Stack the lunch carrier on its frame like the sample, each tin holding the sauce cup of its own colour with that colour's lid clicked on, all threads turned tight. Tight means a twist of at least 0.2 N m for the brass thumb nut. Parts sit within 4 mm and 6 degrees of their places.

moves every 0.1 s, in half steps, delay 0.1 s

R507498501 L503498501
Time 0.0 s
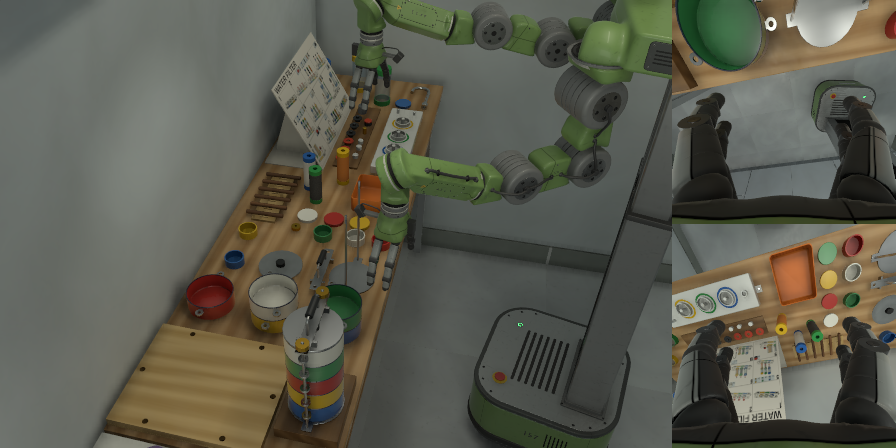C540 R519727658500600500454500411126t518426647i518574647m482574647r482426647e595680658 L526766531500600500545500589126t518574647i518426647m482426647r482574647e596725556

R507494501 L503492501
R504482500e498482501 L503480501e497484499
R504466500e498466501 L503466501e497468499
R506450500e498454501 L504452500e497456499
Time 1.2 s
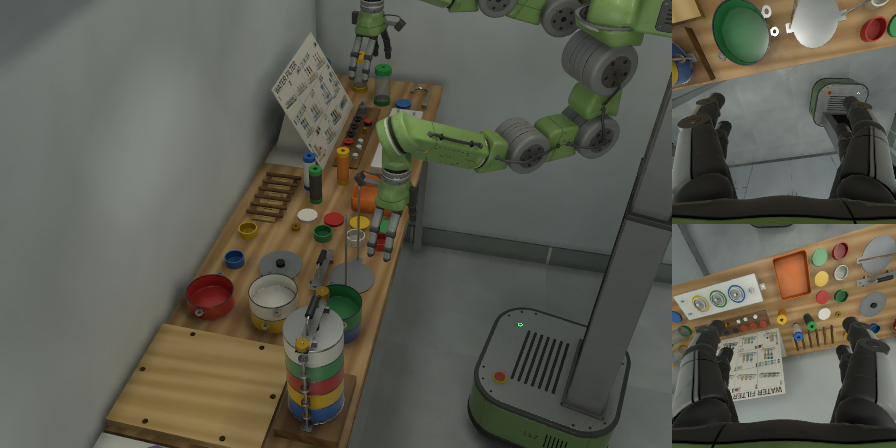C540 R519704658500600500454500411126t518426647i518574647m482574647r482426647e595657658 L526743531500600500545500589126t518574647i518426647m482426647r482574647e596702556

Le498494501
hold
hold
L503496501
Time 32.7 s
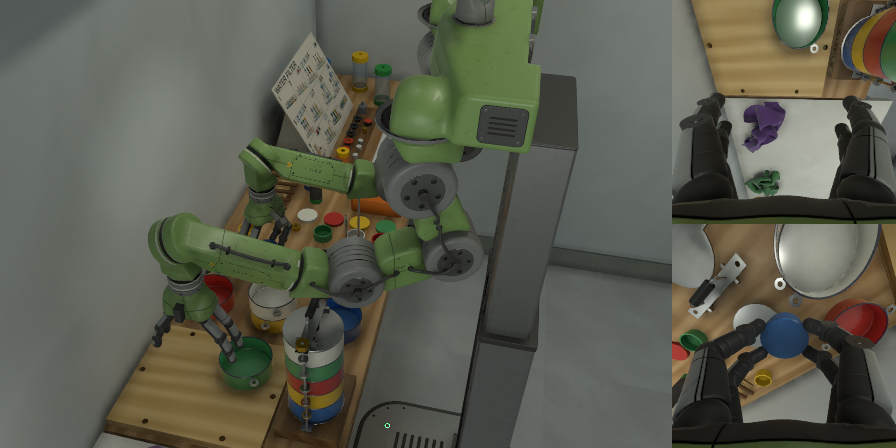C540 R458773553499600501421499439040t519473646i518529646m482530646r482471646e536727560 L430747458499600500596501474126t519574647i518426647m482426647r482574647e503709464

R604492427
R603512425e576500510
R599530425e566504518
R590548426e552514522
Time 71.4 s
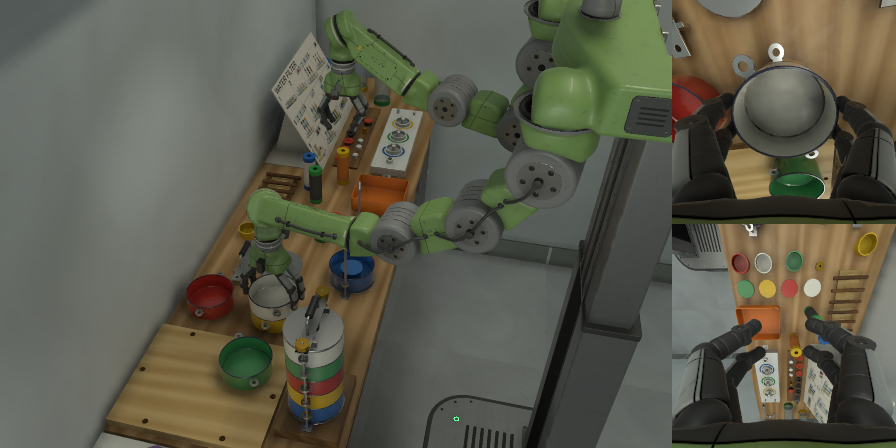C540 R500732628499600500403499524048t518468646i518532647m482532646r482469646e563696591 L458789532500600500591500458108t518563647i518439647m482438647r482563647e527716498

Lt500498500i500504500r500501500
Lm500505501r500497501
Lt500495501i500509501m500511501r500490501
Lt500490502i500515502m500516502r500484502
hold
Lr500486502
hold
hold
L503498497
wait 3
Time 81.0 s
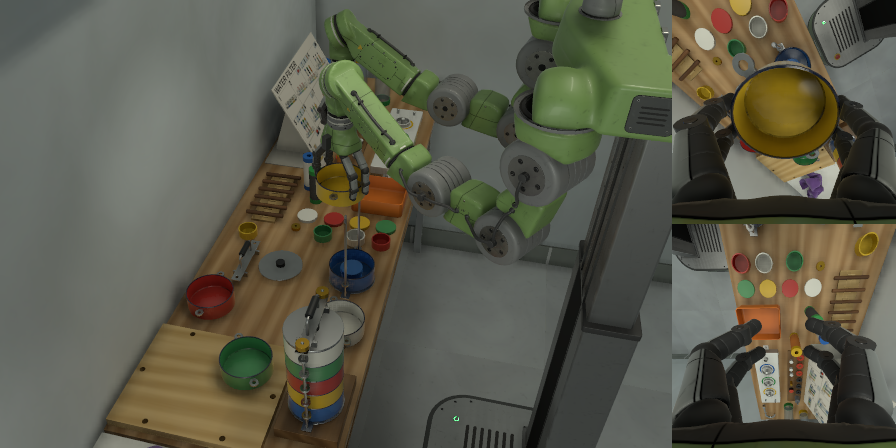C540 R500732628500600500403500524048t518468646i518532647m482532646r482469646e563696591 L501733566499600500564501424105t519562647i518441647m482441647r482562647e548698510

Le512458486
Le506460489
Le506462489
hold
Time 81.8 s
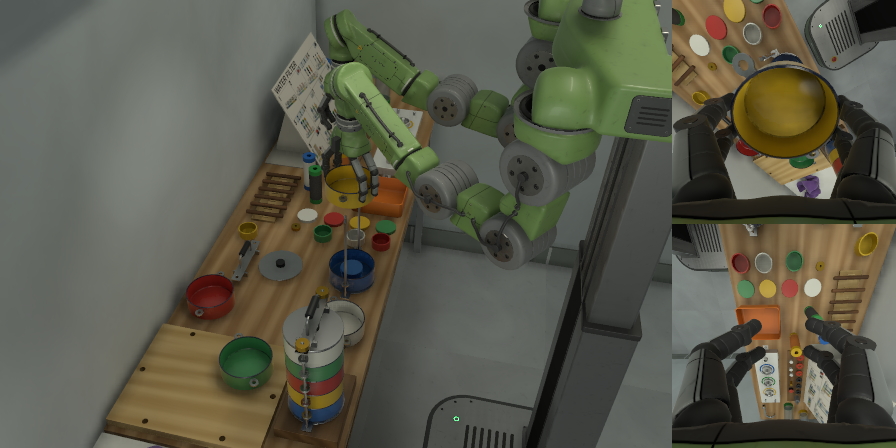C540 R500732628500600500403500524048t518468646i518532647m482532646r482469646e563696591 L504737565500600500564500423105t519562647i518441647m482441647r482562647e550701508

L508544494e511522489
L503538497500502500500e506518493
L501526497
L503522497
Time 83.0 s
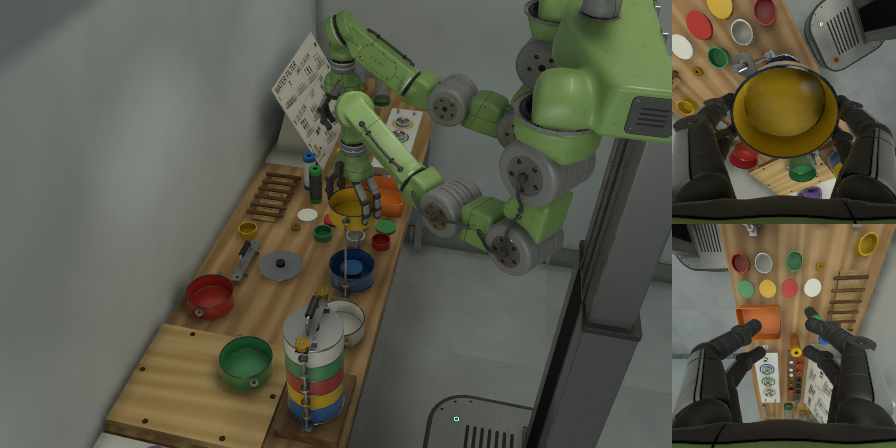C540 R500732628500600500403500524048t518468646i518532647m482532646r482469646e563696591 L505751564500600500564500423105t519562647i518441647m482441647r482562647e552707506

L501512497
hold
L501496497
hold
hold
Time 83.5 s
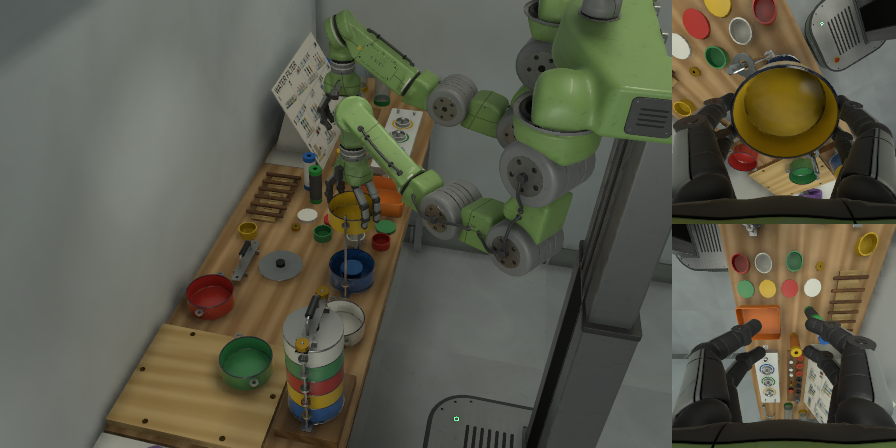C540 R500732628500600500403500524048t518468646i518532647m482532646r482469646e563696591 L505752564500600500564500423105t519562647i518441647m482441647r482562647e552709506

hold
L501524497
L501554497
L503576497
L501584497
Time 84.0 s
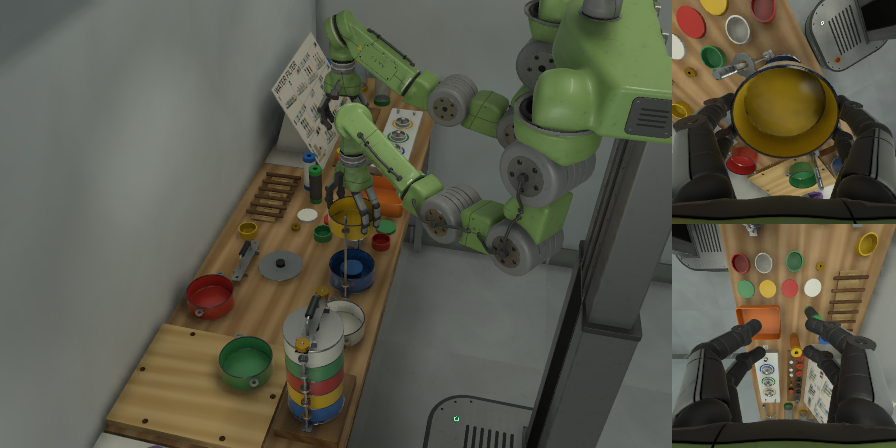C540 R500732628500600500403500524048t518468646i518532647m482532646r482469646e563696591 L505760564500600500564500423105t519562647i518441647m482441647r482562647e553714505

L501588497
L501584497
L503574497
L503560497
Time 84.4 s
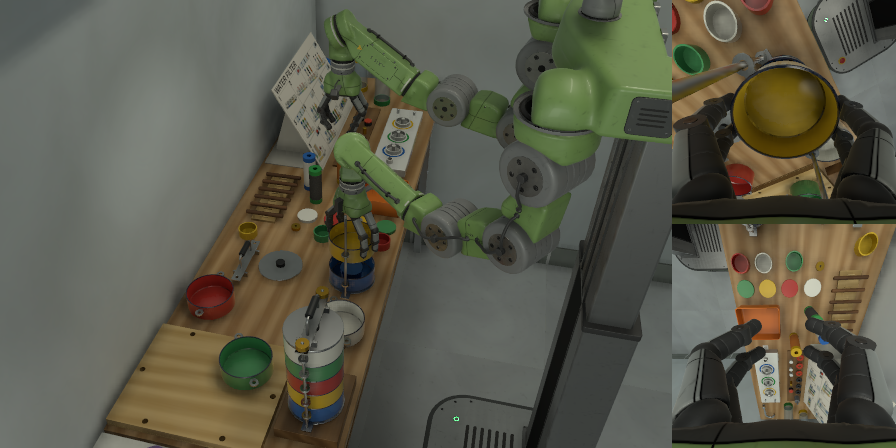C540 R500732628500600500403500524048t518468646i518532647m482532646r482469646e563696591 L505780564501600499564499423105t519562647i518441647m482441647r482562647e553721505

L504544498503500501500
L501528497
L501512497
hold
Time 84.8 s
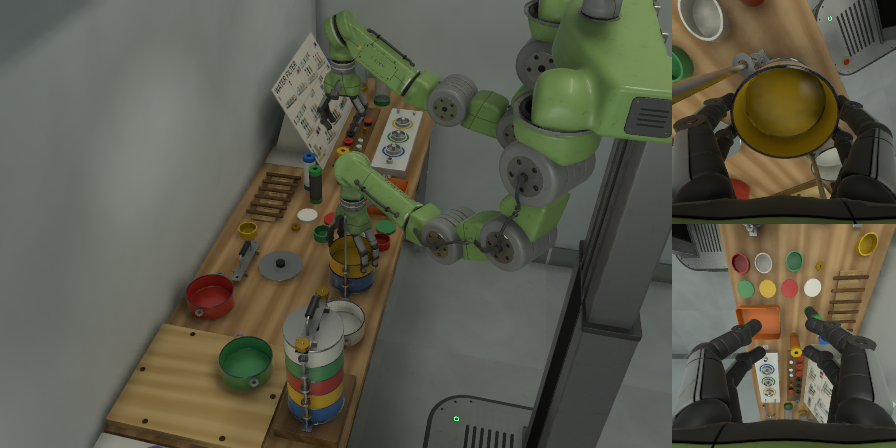C540 R500732628500600500403500524048t518468646i518532647m482532646r482469646e563696591 L505789564500600500564500423105t519562647i518441647m482441647r482562647e554724504

hold
R508526492t500497500i500503500m500503500r500497500e508514494 Lt499494501i501511502m501512502r501488502
R514558488t500492500i500509500m500509500r500491500e517534489 Lt500498501i500504501m500504501r500496501e498498501
R519588483t500489500i500512500m500512500r500488500e524556484 L501496497t500501500i500499500m500499500r500501500e498496501
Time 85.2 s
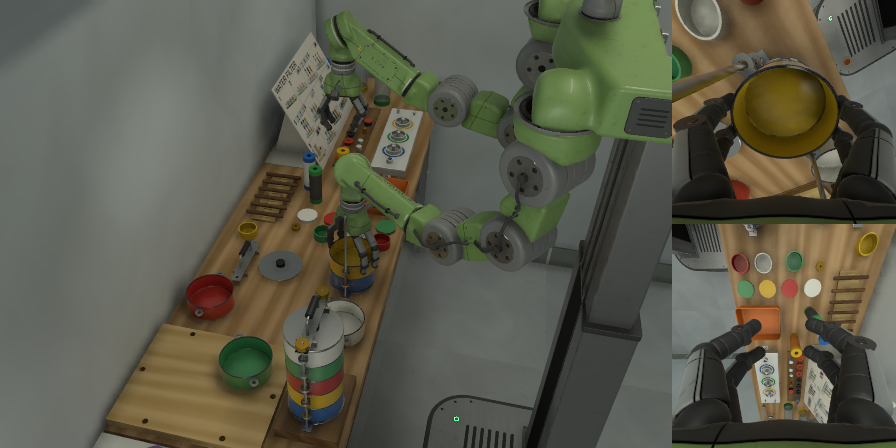C540 R501736627500600500403500524051t518466646i518533647m482533646r482467646e565700590 L505789564500600500564500423106t519563647i518441647m482440647r482562647e554724504

R523606482i500509500e513538490 L501490497t500501500i500499500m500499500r500501500e496492502
R524616479500502500500 L501464497t500502500i500498500m500498500r500502500
R524614479 L501432497t500502500i500498500m500498500r500502500
R526616479 L503410497t500505500i500493500m500493500r500505500
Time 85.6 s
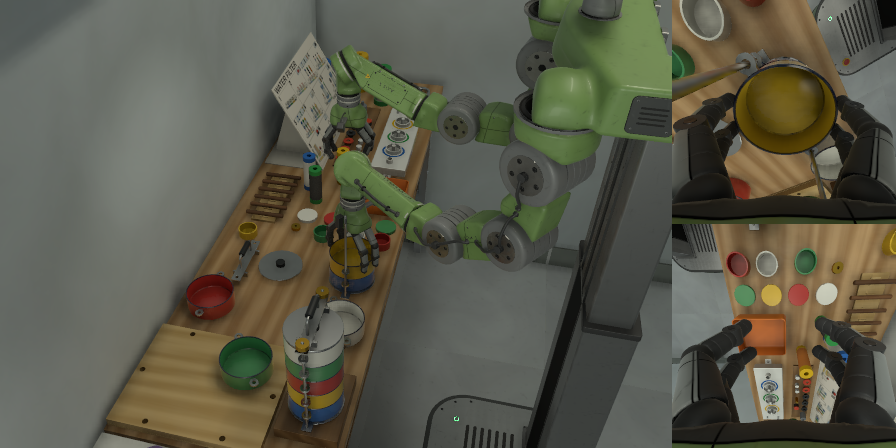C540 R505760624500600499403500525071t518457646i518543647m482544646r482457646e572712586 L505783564500600501564500423111t519565647i518439647m482438647r482565647e554721504

R524612479 L501394497t500509500i500488500m500489500r500509500
R524612479 L501388497m500490500
R523608482 L501384497m500495500
R518586486502502499500 L501384497
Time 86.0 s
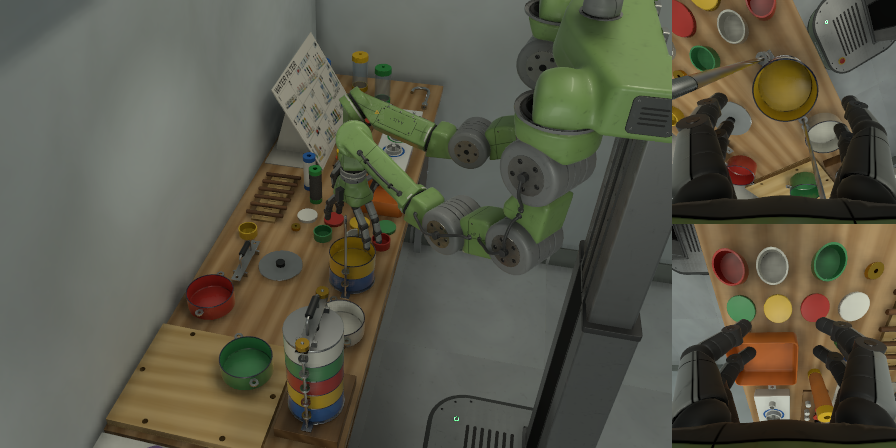C540 R510785620500600499403501525071t518456646i518544647m482544646r482456646e578723582 L505760564500600501564501423126t519574647i518426647m482426647r482574646e553713505

R512556488 L500390494
R506526493501500502500 L488414477
R503508497e504526498 L472446453e492436480
L454492426e493462462
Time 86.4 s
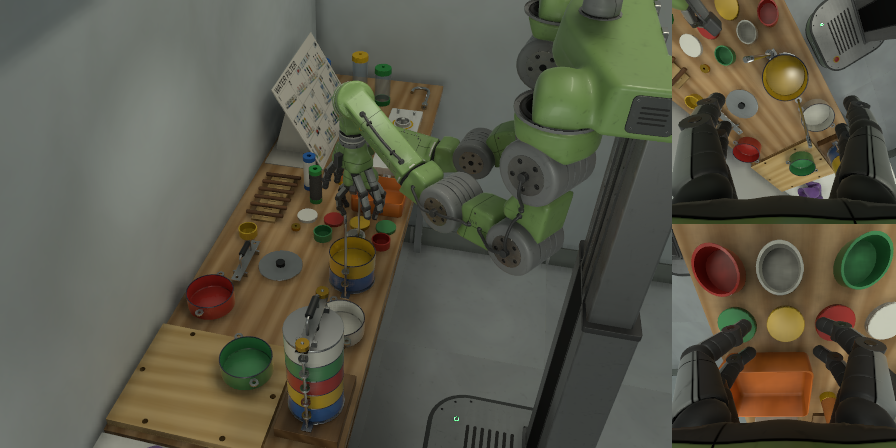C540 R512796618500600500403500526071t518456646i518544647m482544646r482456646e580728581 L503740561500600501564501423126t519575647i518426647m482426647r482574647e551700504

L442526407
L437544400
L437550400
L438550402
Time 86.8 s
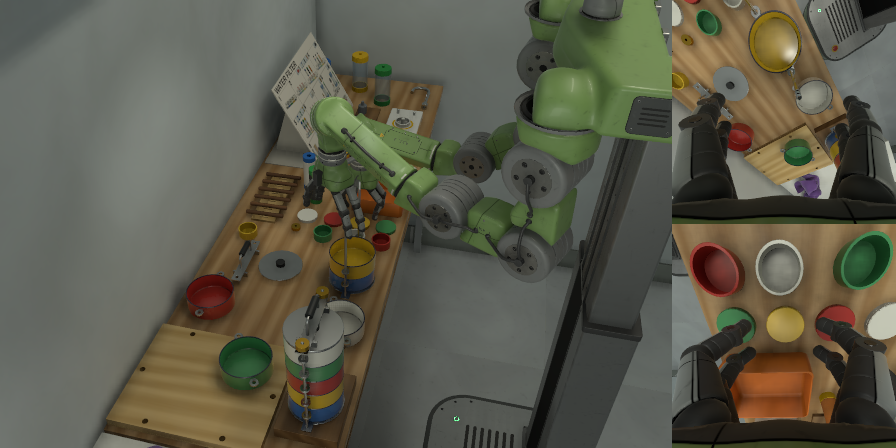C540 R512796618500600500403500526071t518456646i518544647m482544646r482456646e580729581 L490746542501600501564500423126t519575647i518426647m482426647r482574647e549703494

L440550402
L440550402e480516467
L443548409
L453538424
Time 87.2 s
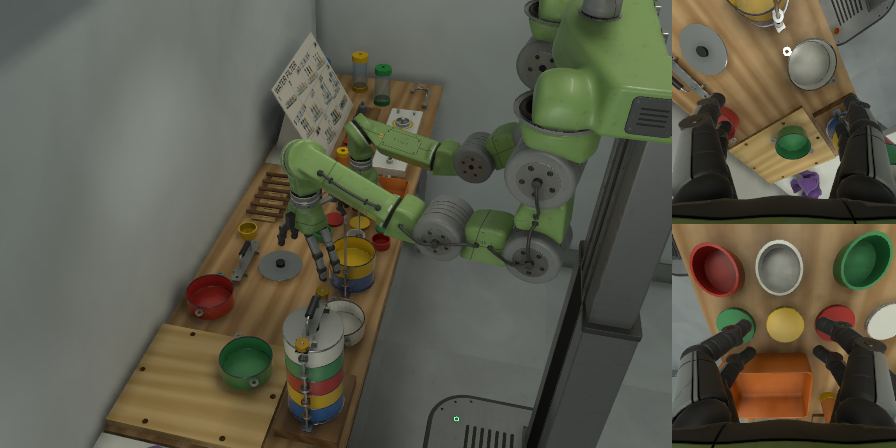C540 R512796618500600500403500526071t518456646i518544647m482544646r482456646e580728581 L476757521501600501564500423126t519575647i518426647m482426647r482574647e544707487

L467526447
L485512474
L497502493
hold
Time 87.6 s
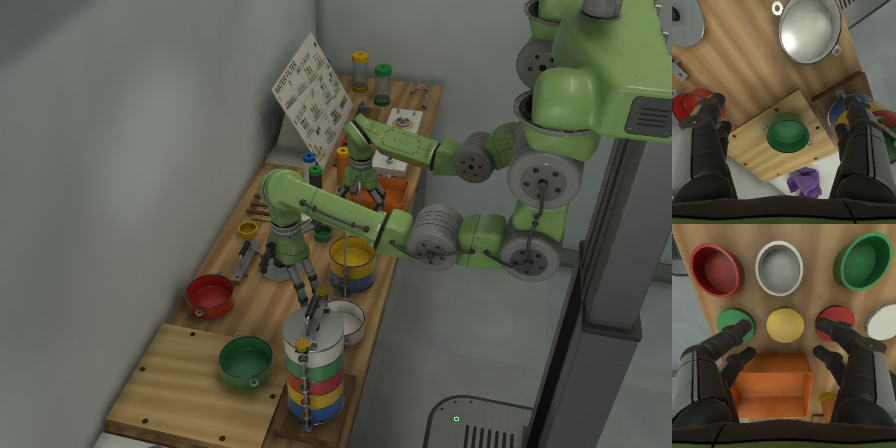C540 R512796618500600500403500526071t518456646i518544647m482544646r482456646e580728581 L470762511501600501564500423126t519575647i518426647m482426647r482574647e542708485

hold
hold
hold
R500500500
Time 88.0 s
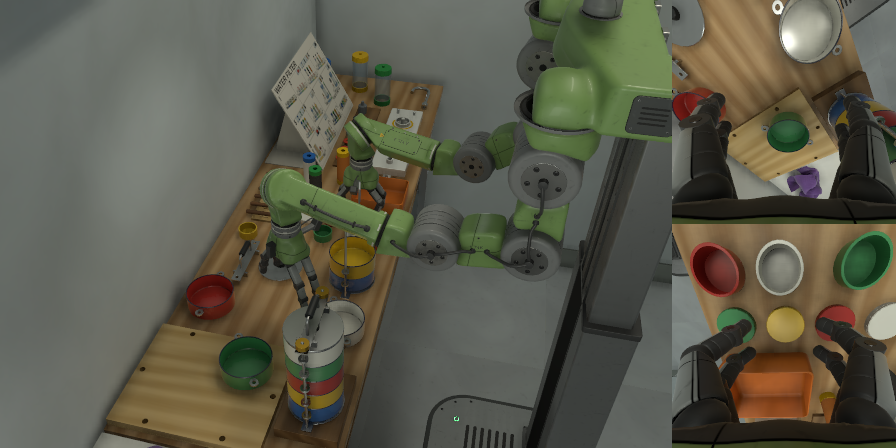C540 R512796618500600500403500526071t518456646i518544647m482544646r482456646e580728581 L470762512500600500564500423126t519575647i518426647m482426647r482574647e542708485

hold
R500498500
hold
hold
R502524499t500503500i500497500m500497500r500503500
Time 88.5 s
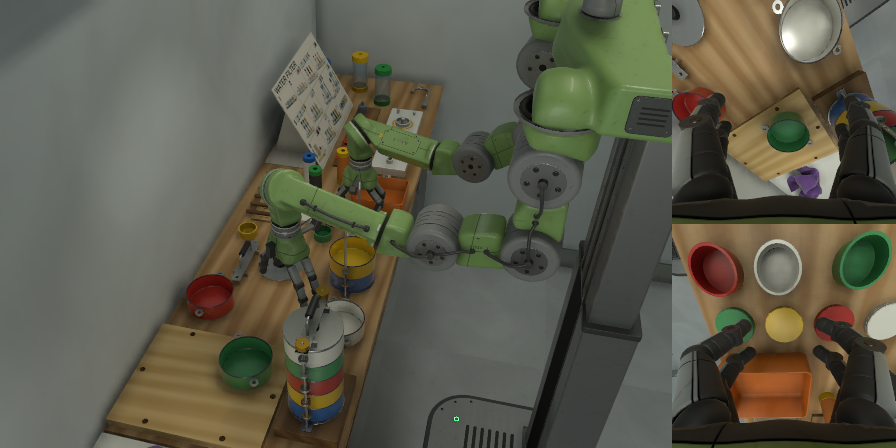C540 R512796618500600500403500526071t518456646i518544647m482544646r482456646e579728581 L470762512500600500564500423126t519575647i518426647m482426647r482574647e542708485

R502546499t500505500i500495500m500495500r500505500
R502548499t500505500m500495500r500505500
R501538497t500505500i500495500m500495500r500505500
R501520497t500505500i500495500m500495500r500505500
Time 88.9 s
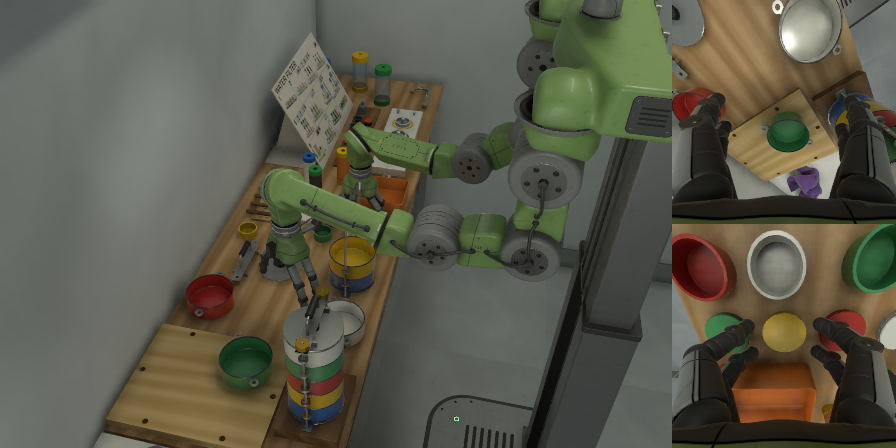C540 R512805618501600500403501526062t518461647i518539647m482540646r482461646e578730582 L470762512500600500564500423126t519575647i518426647m482426647r482574647e542708485

R504506498t500505500i500495500m500495500r500505500
Rt500505500i500495500m500495500r500505500
Rt500505500m500495500r500505500
Rt500505500i500495500m500495500r500505500
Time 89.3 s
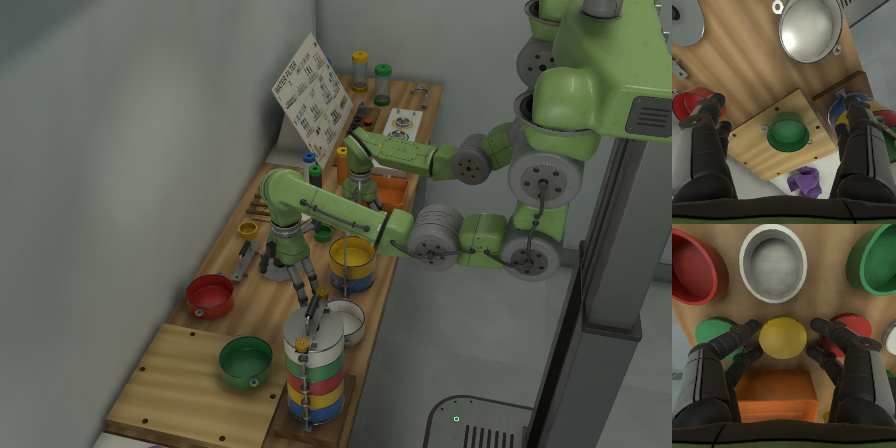C540 R512806618500600500403500526053t518468647i518536647m482534646r482466646e579730582 L470762511500600500564500423126t519575647i518426647m482426647r482574647e542708485

Rt500505500i500495500m500495500
Rt500505500i500495500m500495500r500505500
Rt500499500i500495500m500501500
Rt500499500i500495500m500501500r500505500
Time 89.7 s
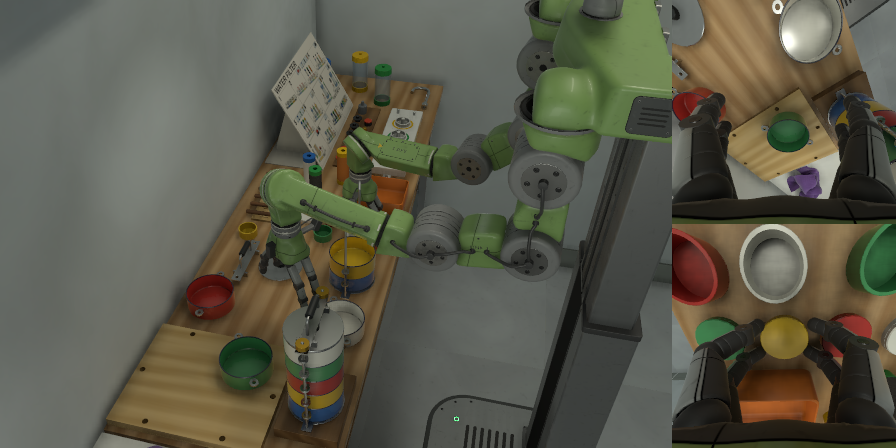C540 R511806618500600500403500526045t518472647i518533647m482531647r482470646e579730582 L470762512500600500564500423126t519575647i518426647m482426647r482574647e542708485

Ri500495500r500499500
Ri500495500
Rt500502500i500497500m500497500r500503500
Rt500506499i500493499m500492499r500509499 L500498496
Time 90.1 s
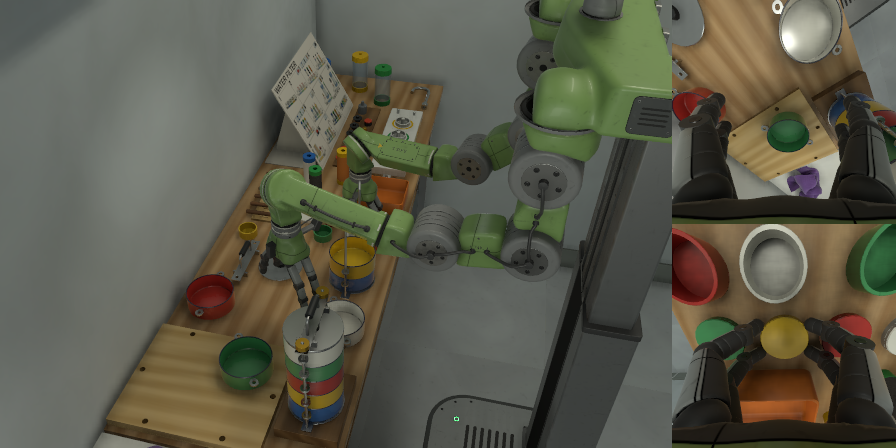C540 R511806618500600500403500526044t518471647i518530647m482532647r482469646e579730582 L470762512500600500564500423126t519575647i518426647m482426647r482574647e542708485

Rt500507498i500491498m500491498r500510498 L495498478
R506498498 L489500459
R500476496 L487500453
R488450492500498500500 L489500459498500501500
